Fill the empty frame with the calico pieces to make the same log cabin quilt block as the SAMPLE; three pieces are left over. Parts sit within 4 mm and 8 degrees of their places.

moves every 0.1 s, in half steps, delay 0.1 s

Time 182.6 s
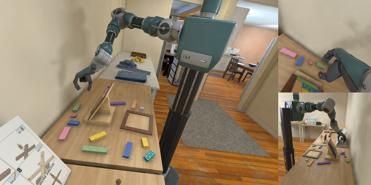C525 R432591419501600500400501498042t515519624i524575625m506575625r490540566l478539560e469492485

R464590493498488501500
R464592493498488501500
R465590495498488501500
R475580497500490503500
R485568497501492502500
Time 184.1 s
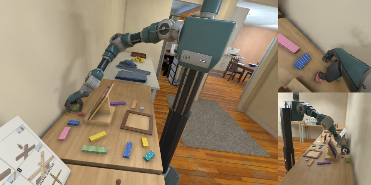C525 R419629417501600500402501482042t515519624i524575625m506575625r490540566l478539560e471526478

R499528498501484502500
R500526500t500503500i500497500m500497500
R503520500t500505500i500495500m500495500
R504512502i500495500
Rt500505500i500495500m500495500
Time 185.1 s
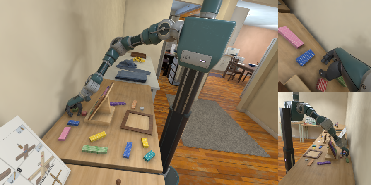C525 R418636417500600501404500471025t515527625i524566625m506566625r490540566l478539560e472531476

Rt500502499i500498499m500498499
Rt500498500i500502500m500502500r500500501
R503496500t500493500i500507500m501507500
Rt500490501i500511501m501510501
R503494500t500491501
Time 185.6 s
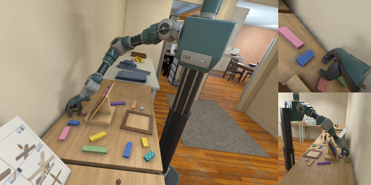C525 R418636417500600501404500471028t515526624i524568625m506569625r490541566l479539560e472531476

R503488500m500504500
R503478500
R503472500
R503472500
R503482500
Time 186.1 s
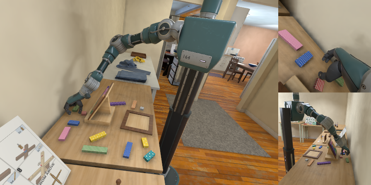C525 R418631417500600501404500471041t515519625i524575626m507575625r490541566l479539560e472528478

R503492500
hold
hold
R503486500
R503470500498498501500
R503454500500490500500
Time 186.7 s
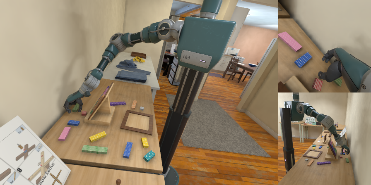C525 R418628416500600500404500471041t515519625i524575626m507575625r490541566l479539560e471525479

R504446502500482500500
R504446502500474500500
R504450502500468500500
R503452500499464498500
R504454502499464498500
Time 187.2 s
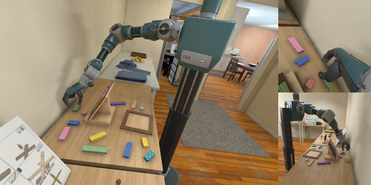C525 R418615417499600500413500451041t515519625i524575626m507575625r490541566l479539560e469512482

R505456503499464498500
R505458503500466500500
R505464503500472500500
R508470504500478500500
R509476505500482500500
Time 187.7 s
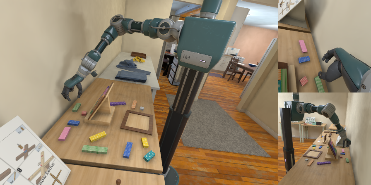C525 R419604417500600500432500427041t515519625i524575626m507575625r490541566l479539560e468499484

R511482504500484500500
R515488506499486498500
R515492506500486500500
R515500506500488500500
R515506503500488500500
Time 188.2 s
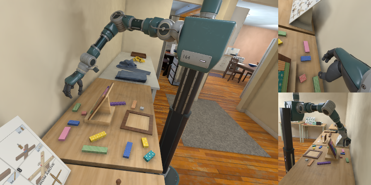C525 R420601419499600500442500418041t515519625i524575626m507575625r490541566l479539560e469494485

R514510502500490500500
R514510499500490500500
R512510498500490500500
R512508498500488500500
R510510500500488500500
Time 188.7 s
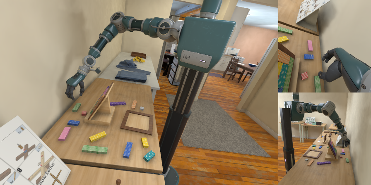C525 R422604420499600500450500413041t515519625i524575626m507575625r490541566l479539560e469496485

R510512500500486500500
R511516501500484500500
R512518503500480500500
R513526507500474500500
R515532509500470500500
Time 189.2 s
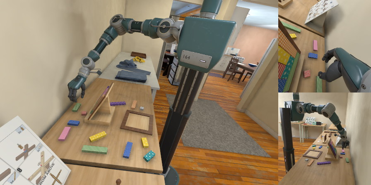C525 R424609421500600500464500407041t515519625i524575626m507575625r490541566l479539560e469499484

R517536509500466500500
R519538511500464500500
R519540511500464500500
R516540510500464500500
R515540509500462500500e504562486
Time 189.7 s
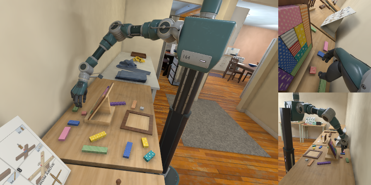C525 R428619423500600500496500400041t515519625i524575626m507575625r490541566l479539560e468508482

R513542507500464500500e510568487
R511538507500468500500e510564484
R505530503500474500500e509556480
R504522502500482500500e505544481
R504514502500488500500e503530485
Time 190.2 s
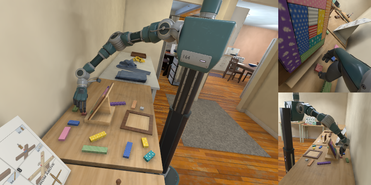C525 R429629425500600499523499403041t515519625i524575626m507575625r490541566l479539560e470523478

R503506500
R504500499500498500500
R503498500
hold
R503500500501500502500
R501510502
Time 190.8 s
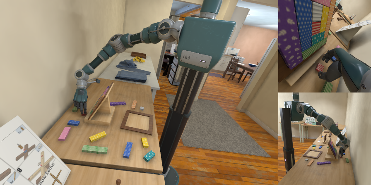C525 R430631425500600499529499404041t515519625i524575626m507575625r490541566l479539560e470527477

R501520502503500500500t500505500i500496500m500497500
R503524500t500507500i500494500m500495500
R503522500
R504512502t500505500i500494500m500495500
Rt500503500m500495500
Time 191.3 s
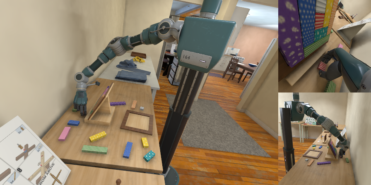C525 R429636425500600501529501404031t515525625i524570626m506571625r490541566l479539560e471531474

Rt500503499i500497499m500499499
Rt500509498i500496499m500498499r500500498l500500498
Rt501515496i499494498m500496498r500500497l500500497
hold
R503496500t502514496i499492498m499493498r500500497l501500497
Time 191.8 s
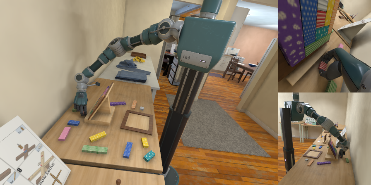C525 R429637425500600501529501404026t515527624i524567625m507568625r490540564l479539558e471532474

R503488500r500500497
R503474500l501501498
R504452499500498500500r500500497l500500498
R506434495500494500500
R513414487500486500500r500501497l500500498
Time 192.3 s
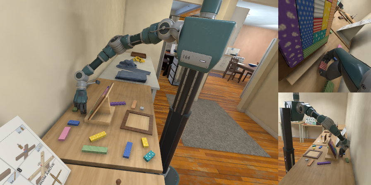C525 R429631425500600501529501404025t515528624i524567625m506568625r490540560l479540555e471527477

R520402477500482500500
R527400463500480500500
R535408454499478498500t501513497r499501498l500501499
R543420445499478498500
R548430436499480498500
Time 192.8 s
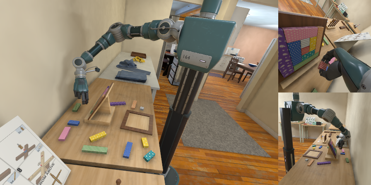C525 R435607418499600501545501411025t515528624i524567625m506568625r490541557l479540552e468509482

R556438429500480500500r500501499l500501499
R562448424500478500500
R568458422499478498500
R571466422499480498500
R576472426500480500500e491532469
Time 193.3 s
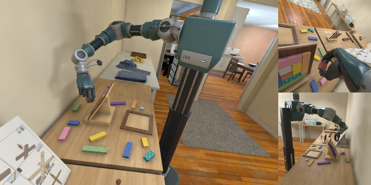C525 R450592398499600500562501421025t515528624i524567625m506568625r490542556l478541551e467508480

R583478431500478500500
R590486443499478498500
R597498458499480498500
R603510484500480500500
R603524510500478500500
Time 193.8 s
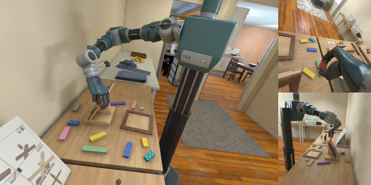C525 R469587382500600500575500433025t515528624i524567625m506568625r490542556l478541551e465518472

R596536533499478498500
R587542551499480498500
R578546563499480498500
R574548566500478500500
R568550569500478500500
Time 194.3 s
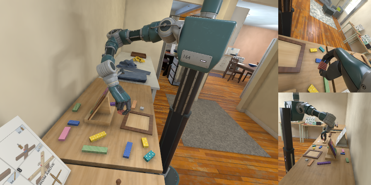C525 R496597391500600500587500451025t515528624i524567625m506568625r490542556l478541551e467519475

R565552571500478500500
R562554574500480500500
R562554574500480500500
R558556572500478500500
R555558569500478500500
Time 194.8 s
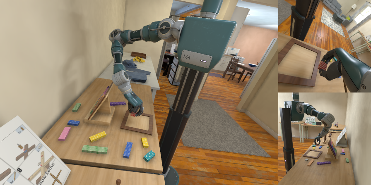C525 R513612409499600500595500469025t515528624i524567625m506568625r490542556l478541551e469520479

R546558561502482499500
R536552548502484499500e507522499
R524542530500488500500
R511530514500492500500
R507516505
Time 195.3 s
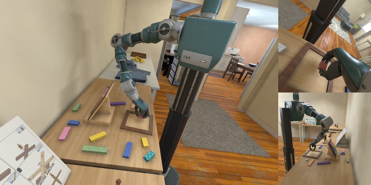C525 R523626423500600499599500485025t515528624i524567625m506568625r490542556l478541551e472526480

R503504500
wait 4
R502500499
hold
R502500499
Rm500495499r500501500
hold
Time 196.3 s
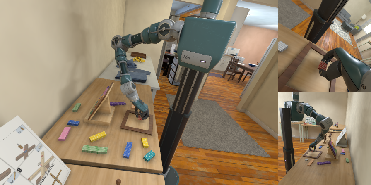C525 R524628424500600500599500486025t515528624i524567625m506568625r490542556l478541551e473528480

hold
R496504501500498503500
R490508503
R491514502500498500500
R496518501
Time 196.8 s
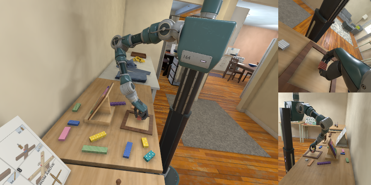C525 R522630424499600500599501487025t515528624i524567625m506568625r490543556l478541551e473528479

R500520500
R502520499
R502516499
R503510500
R503506500
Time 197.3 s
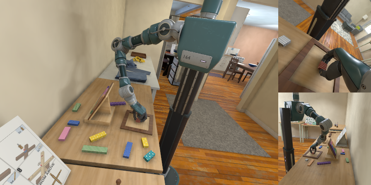C525 R521635424500600500599500488025t515528624i524567625m506568625r490543556l478541551e474531478

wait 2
Rt501510498i499494499m500496499
Rt500503499i500498499m500498499
Rt500499500i500501500m500501500
R502498499t500499500i500501500
R502488499t500498500i500502500m500502500
R503476500t500498500i500503500m500503500
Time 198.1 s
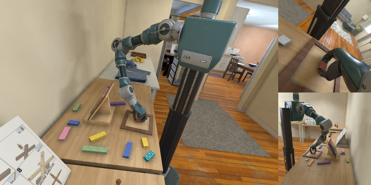C525 R521635424500600500599500488028t515526624i524569625m506569625r490543556l478541551e474532478

R504458499500506500500t500495500i500505500m500505500r500499501l500499501
R506442501501514502500t500497500i500502500m500502500r500500503l501498503
R507434502501524502500t500495500i500504500m500504500r500498506l501498505
R510432502500532500500m500502500r500499503
R517432505500536500500t500497500r500497504
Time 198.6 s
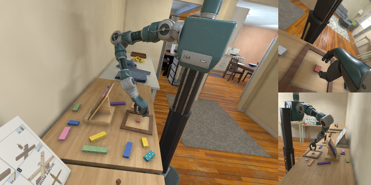C525 R522621425499600500597501475038t515521624i524574625m506574625r490542560l479539555e471522482

R523436507500538500500r500498504l500500502
R527446509500534500500
R532456511500530500500l500500502
R533470512500524500500r500501502l500500502
R533484512500520500500
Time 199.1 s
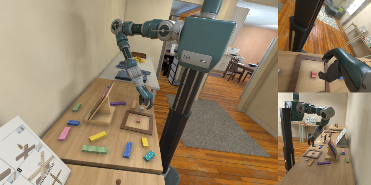C525 R527607427499600500586501449041t515519624i524575625m506575625r490539565l479539557e470505486

R529492510500518500500
R529496510500516500500
R526500510500514500500
R526502510500512500500
R524506511500512500500
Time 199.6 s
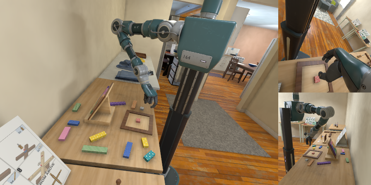C525 R535605430500600500576501435041t515519624i524575625m506575625r490540566l478539559e470504486

R526508513498514501500
R527510514500518503500
R528512516500520500500
R531514519500522500500
R531518526500524500500
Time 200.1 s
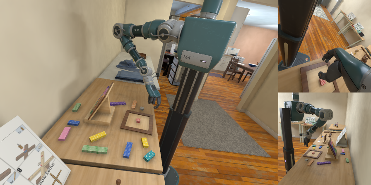C525 R541608434500600500565500424041t515519624i524575625m506575625r490540566l478539559e472508489

R528522532500526500500
R520524538498528501500
R507526543500530503500
R493526546500532500500
R482526548500534500500
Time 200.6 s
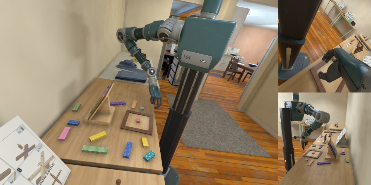C525 R546614445499600500542501409041t515519624i524575625m506575625r490540566l478539559e478513494

R472526548500536500500
R465524549500538500500
R461526547500538500500
R461530544500538500500
R463534540501538502500
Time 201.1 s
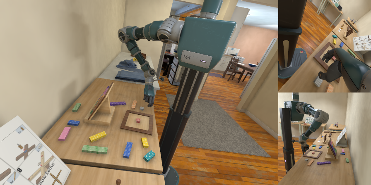C525 R538620457500600500513500401041t515519624i524575625m506575625r490540566l478539559e480512497

R469536532501534502500e513520507
R479536522501528502500
R488530510501520502500
R495522504500514500500
hold
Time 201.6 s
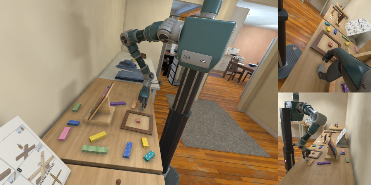C525 R531630465500600500483500401041t515519624i524575625m506575625r490540566l478539559e484517499

hold
R500500497501500502500
hold
hold
R493506498
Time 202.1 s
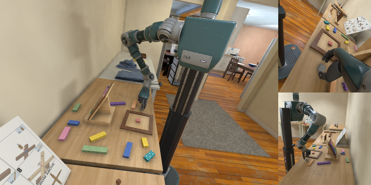C525 R530631465500600500482500402041t515519624i524575625m506575625r490540566l478539559e485518500

R486514498500502500500
R488522497
R496524498t500503500i500497500m500497500
R500520497t500505500i500495500m500495500
R503514497i500495500m500495500
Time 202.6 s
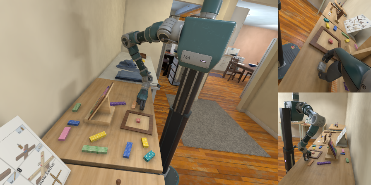C525 R528636465500600500481500402039t515520624i524574625m506574625r490540566l478539559e486520500

Rt500504500i500495500m500495500
Rt500504500i500495500m500495500
Rt500504500
Rt500501500i500499500m500499500
Rt500506499i499497499m500498499r500500499
Rt501512497i499495498m500495498r500500497l501500497
